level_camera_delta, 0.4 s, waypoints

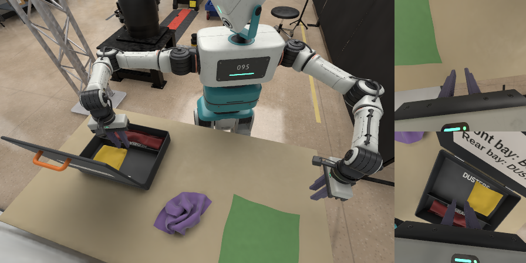R -336 633 421, 0 100 0, -100 0 -8, 25. L 442 698 229, 0 100 0, 28 1 96, 28. Base. Camera 780, -2 79 61, 100 2 0

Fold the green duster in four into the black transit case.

R596500487499476500500 L494501493500500500500 B500500500
